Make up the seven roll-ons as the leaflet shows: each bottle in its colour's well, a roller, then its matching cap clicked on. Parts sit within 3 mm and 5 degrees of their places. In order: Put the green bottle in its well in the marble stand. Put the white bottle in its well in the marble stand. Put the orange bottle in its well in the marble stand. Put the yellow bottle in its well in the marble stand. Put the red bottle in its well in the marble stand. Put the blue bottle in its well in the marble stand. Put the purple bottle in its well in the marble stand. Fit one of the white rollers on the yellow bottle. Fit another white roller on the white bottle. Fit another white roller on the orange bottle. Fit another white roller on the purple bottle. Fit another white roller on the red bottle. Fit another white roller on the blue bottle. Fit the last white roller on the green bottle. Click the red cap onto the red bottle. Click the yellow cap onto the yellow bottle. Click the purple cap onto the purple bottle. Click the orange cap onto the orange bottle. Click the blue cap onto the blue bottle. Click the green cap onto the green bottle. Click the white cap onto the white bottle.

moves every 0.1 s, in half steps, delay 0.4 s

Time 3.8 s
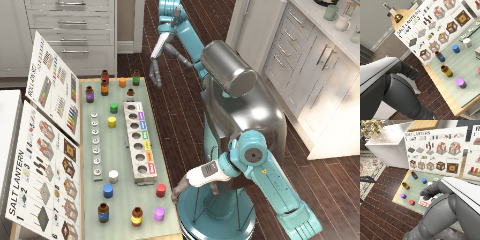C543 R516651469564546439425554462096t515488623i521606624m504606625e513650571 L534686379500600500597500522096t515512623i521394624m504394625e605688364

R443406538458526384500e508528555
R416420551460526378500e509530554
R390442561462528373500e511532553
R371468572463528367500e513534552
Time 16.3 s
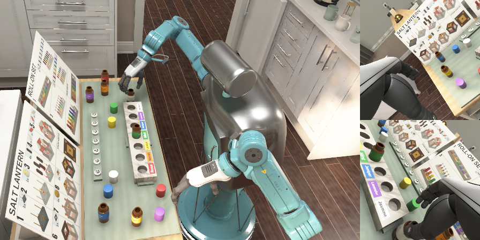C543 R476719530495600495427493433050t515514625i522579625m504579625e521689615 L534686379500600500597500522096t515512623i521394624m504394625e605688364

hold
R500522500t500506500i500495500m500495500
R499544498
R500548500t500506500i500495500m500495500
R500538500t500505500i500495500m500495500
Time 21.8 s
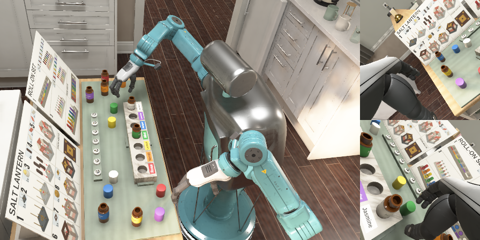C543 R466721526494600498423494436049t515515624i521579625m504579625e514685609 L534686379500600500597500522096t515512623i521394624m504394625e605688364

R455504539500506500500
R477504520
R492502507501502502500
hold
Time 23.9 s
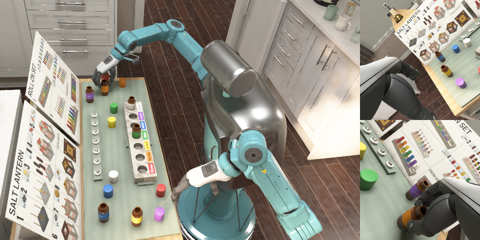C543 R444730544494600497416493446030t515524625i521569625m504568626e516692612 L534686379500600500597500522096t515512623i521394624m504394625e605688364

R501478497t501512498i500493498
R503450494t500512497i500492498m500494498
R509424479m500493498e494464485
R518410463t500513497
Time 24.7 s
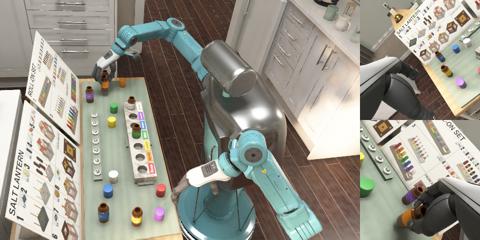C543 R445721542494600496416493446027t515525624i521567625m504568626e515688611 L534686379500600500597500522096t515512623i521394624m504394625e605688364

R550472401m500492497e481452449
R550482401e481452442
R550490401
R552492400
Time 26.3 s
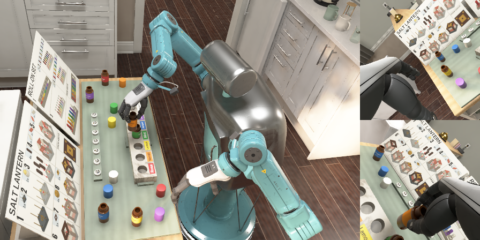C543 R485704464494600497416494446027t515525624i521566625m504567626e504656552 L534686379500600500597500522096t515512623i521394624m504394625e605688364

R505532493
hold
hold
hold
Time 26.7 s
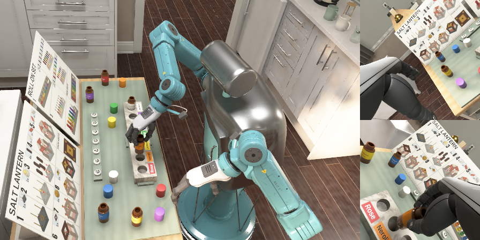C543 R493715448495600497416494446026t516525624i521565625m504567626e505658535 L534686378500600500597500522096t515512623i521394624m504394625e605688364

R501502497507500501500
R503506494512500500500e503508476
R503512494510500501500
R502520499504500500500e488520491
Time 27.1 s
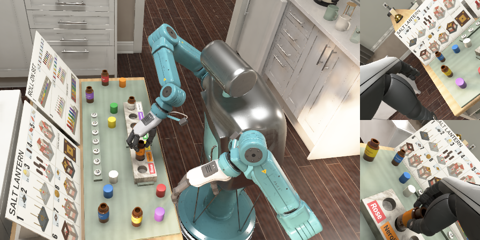C543 R493719447494600497416493446026t516526625i521565625m504568626e504659534 L534686379500600500597500522096t515512623i521394624m504394625e605688364

R498524501
R500526500
R500520500t499516495i499494498m501491497
R500512500e490516499
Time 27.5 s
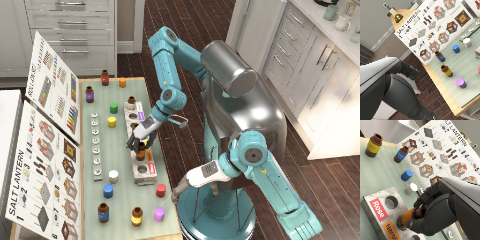C543 R494721446494600503416496446026t515526625i521565625m504568626e504660530 L534686378500600500597500522096t515512623i521394624m504394625e605688364

R500504500
hold
hold
hold
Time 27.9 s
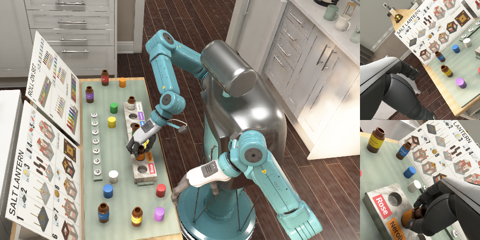C543 R494726447494600503416497446026t515526624i521565625m504568626e502664530 L534686379500600500597500522096t515512623i521394624m504394625e605688364

hold
L499502498
L496504493503500501500
L491510484506500503500
L485518474507500505500
L477526467510500506500e488538491
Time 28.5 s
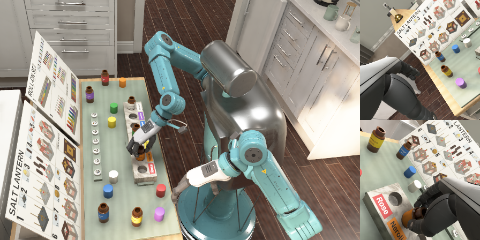C543 R494726447494600503416497446026t515526624i521565625m504568626e501665530 L534686379500600500597500522096t515512623i521394624m504394625e605688364

L466534464513502507500e480546488
L454540466514504508500e466554489
L437548473511508508500e448560488
L424548483508512507500e436556492
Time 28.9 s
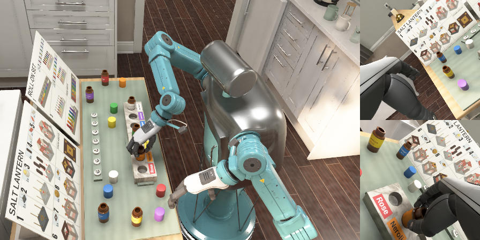C543 R494726447494600503416497446026t515526624i521565625m504568626e501665530 L532689375498600504597501522096t515512623i521394624m504394625e604693362

L412544498505516504500e420546496
L405542514499518503500e414536502
L399534528495520503500e408524507
L400524539490520503500e413510512
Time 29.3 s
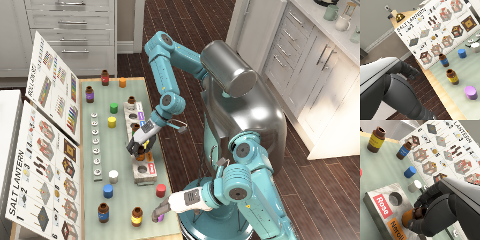C543 R494726446494600503416497446026t515525624i521565625m504568626e501665530 L521698369493599514598505518096t515512623i521394624m504394625e597704360

L408514544488520502500e419498515
L420506545485518502500e429490516
L435502543483516503500e441486517
L450498534486512503500e453486515
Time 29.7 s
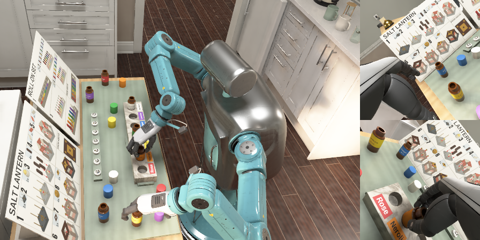C543 R494726447494600503416497446026t515525624i521565625m504568626e501665529 L501706372493599515600506504096t515512623i521394624m504394625e579712361

L468496525489508501500e469488510
L483498514494504501500e487496505
hold
hold
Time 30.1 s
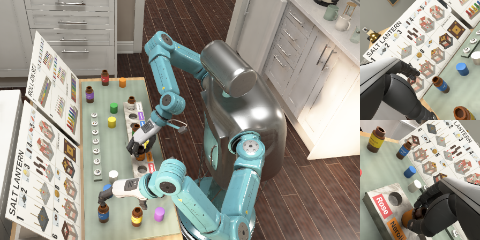C543 R494726447494600503416497446026t515525624i521565625m504568626e501665529 L485707381494600504599507491096t515512623i521394624m504394625e563710364

L500500500
Ri500495499m501490496
hold
hold
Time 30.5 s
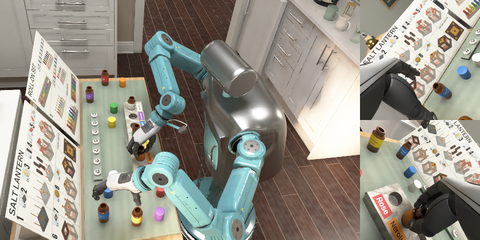C543 R494726447494600503416497446026t515526624i521565625m504568626e501665530 L481706384493600501599507488096t515512623i521394624m504394625e559709366

Rt500511497i500497499m500493497 L516514505t500497501i500503501m500504500
Rt500502500i500499500m500498500 L534528508t500491501i500509501m500509500
R500498500t500499500i500501500m500501500 L554544511500502500500t500489501i500511501m500512500
Rt500499500i500502500m500501500 L562552513t500489500i500512500m500512500
Rt500499500i500502500m500502500 L552550512t500489500i500511500m500512500
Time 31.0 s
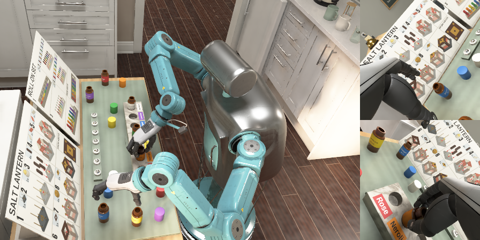C543 R494726447494600503416497446026t515526624i521565625m505568626e501665530 L481706384493600501599507488096t515512623i521394624m504394625e559709366

R501496502t500498500i500503500m500502500 L534538508502500499500t500488500i500511500m500512500
R496478509t500493500i500507500m500508500 L516522505t500487500i500511500m500512500
R488458523t500490500i500511500m500510499 Lt500495500i500502500m500501500
R474454553t500493500m500508499 Lt499500500i500501500m500501500
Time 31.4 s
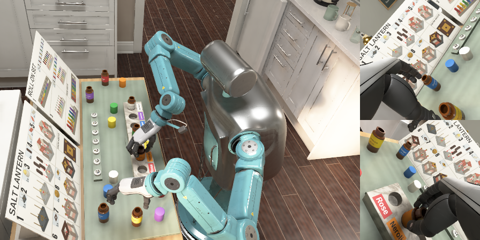C543 R494726447494600503416497446030t515523624i522567625m504569626e501665530 L491715386493600500599507487080t515501624i521406626m504405625e572712362

R463462582 Lt500498500i500503500m500502500
R457472599498500501500e485496609 Lt500495500i500505500
R452482604497500499500e491502615 Lt500499500i500501500m500502500
R452488604 Lt500497500i500502500m500501500
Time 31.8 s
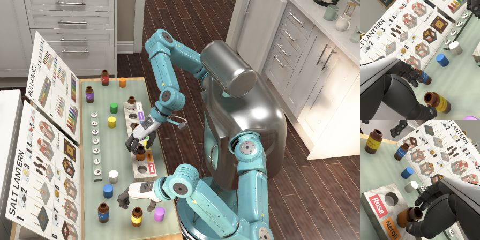C543 R493721449494600503416497446042t515518624i522573625m504576626e501664533 L496720387493600501599507487055t515488624i521418626m504418625e580712361

R452492604 Lt500499500i500500499m500501500
R452496604500500500500 Lt500499500i500501500
R452498604e515528606
R452500604500500500500e522530598
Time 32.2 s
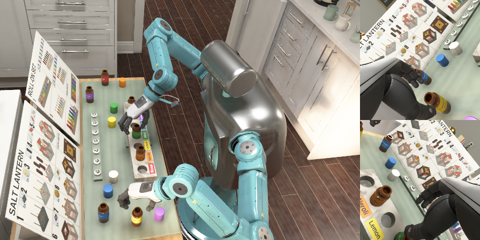C543 R484715468494600501416496446050t515515624i522579625m504580625e498663554 L496720387493600501599507487051t515486624i521421626m504420625e580712361

R454500603499500498500e526536593
R454500603e531540588
R452500604e534542582
R452500604498500501500e538540573
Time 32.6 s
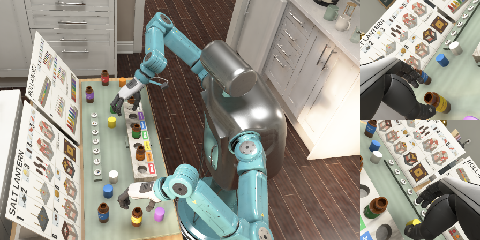C543 R474714490494600500416495445050t515514624i522579625m504580625e500668577 L496720387493600501599507487050t515485624i521421625m504420625e580712361

R452500604
R452502604
R452504604500502500500
R452504604
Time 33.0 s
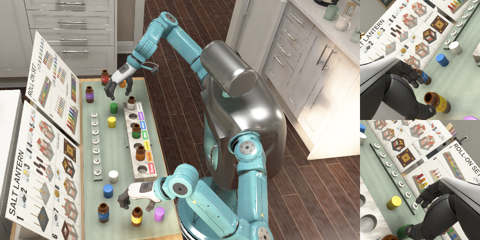C543 R464714512495600499416495445050t515514624i522579625m504580625e506677596 L496720387493600501599507487050t515485624i521421626m504420625e579712361

R452506604499500498500
R453510601e529524527
R455516596498500501500e526518522
R465522577
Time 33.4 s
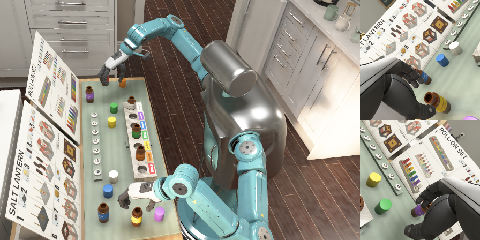C543 R454714534494600498416494446050t515514624i522579625m504580625e514686609 L496720387493600501599507487050t515485624i521421626m504420625e579712361

R476526552
R489518525
R497506506
hold
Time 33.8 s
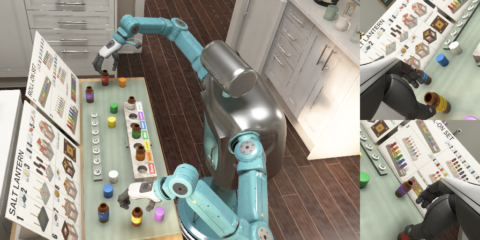C543 R445716556495600496416494446050t515514624i522579625m504580625e520691615 L496720387493600501599507487050t515485624i521421626m504420625e579712361

hold
R500500500
L500504500t500498500i500503500m500503500
L500524500t500495500i500505500m500505500
L500542500i500505500m500505500
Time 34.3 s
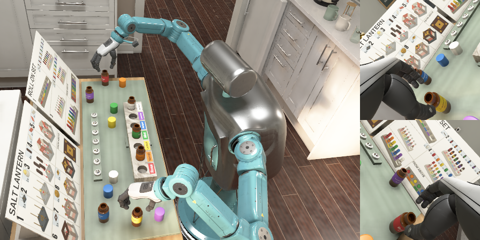C543 R442720563494600496416493446050t515514624i522579625m504580625e522693616 L496720387493600501599507487050t515485624i521421626m504420625e579712361

L500548500t500496500i500505500m500505500
L500540500t500496500i500506500m500505500
L500524500t500496500i500506500m500505500
Lt500496500i500506500m500505500
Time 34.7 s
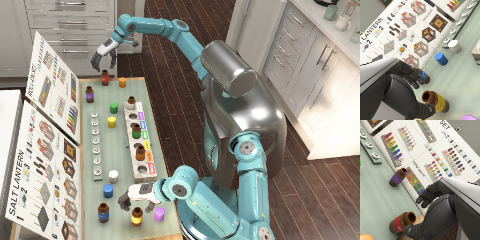C543 R442720563494600496416493446050t515514624i522579625m504580625e522693616 L496723387493600501599507487044t515483624i521424626m504424625e580712360

Lt500496500i500506500m500505500
Lt500495500i500506500m500505500
Lt499500500i500501500m500505500
Lt500496499i500504499m500501499
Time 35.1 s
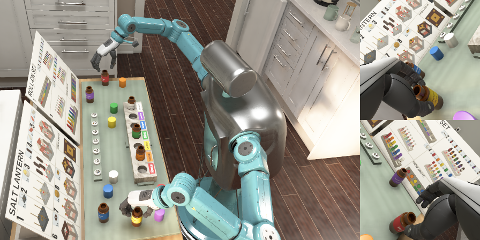C543 R442720563494600496416493446050t515514624i522579625m504580625e522693616 L496730387493600501599507487033t515478625i521431626m504430625e585713360

Lt501490498i500507498m500502499
Lt501483496i500511497m500503498
Lt501482495m500505498
L500496500i499512496m500506498
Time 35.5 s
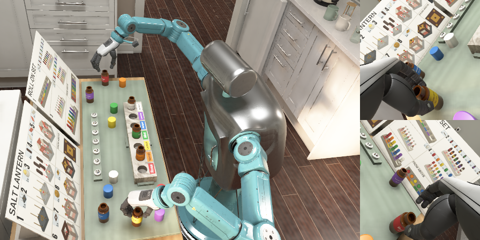C543 R442720563494600496416493446050t515514624i522579625m504580625e522693616 L496730387493600501599507487030t515478625i521433626m504434626e585713360

L499476503t502483496
L498452505
L499424514
L498406529e431486508
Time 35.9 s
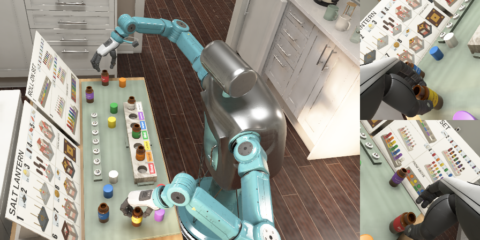C543 R442720563494600496416493446050t515514624i522579625m504580625e522693616 L496730387493600501599507487027t515476624i522434626m504433625e585713360

L495406553
L494416572
L491436587
L491452599e421464527
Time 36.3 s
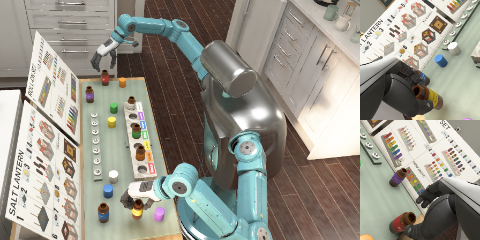C543 R442720563494600496416493446050t515514624i522579625m504580625e522693616 L496718389493600501599507487027t515476624i521435625m504434625e579713361

L491470608e434454530
L490482611e444450531
L491490612e449450533
L491496612e447450541
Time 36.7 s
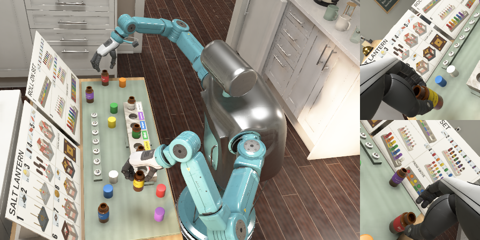C543 R442720563494600497416493446050t515514624i522579625m504580625e522693616 L494702405493600501599507487027t515476624i521435625m504434625e561708365

L490500611e440460549
L490502611e445456553
L491516608e447466557
L492534601e449486556
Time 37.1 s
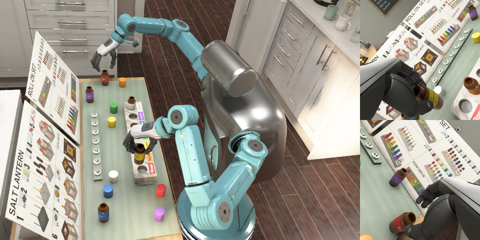C543 R442720563494600496416493446050t515514624i522579625m504580625e522693616 L493699429493600501599507487027t515476624i521435625m504434625e548697372

L493564579e457516542
L494584556e470536524
L498578529e484538509
L500560512
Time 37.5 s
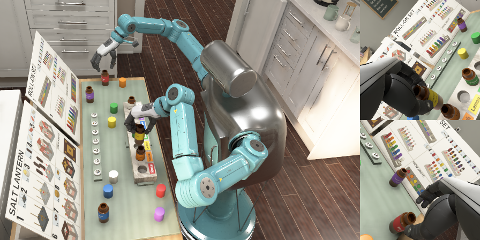C543 R442720563494600496416493446050t515514624i522579625m504580625e522693616 L491701452493600501599507487027t515476624i521435625m504434625e536688383

L501534502
hold
L500500500
hold
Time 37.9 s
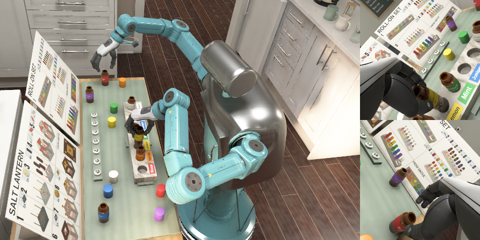C543 R442720563494600496416493446050t515514624i522579625m504580625e522693616 L490717462493600501599507487027t515476624i521435625m504434625e529693390

hold
L499514498
L501526497
L502532499
L500526500
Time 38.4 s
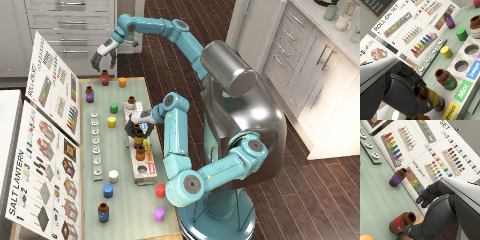C543 R442720563494600496416493446050t515514624i522579625m504580625e522693616 L490719462493600501599507487027t515476624i521435625m504434625e529696389

L500518500
L500512500
hold
hold
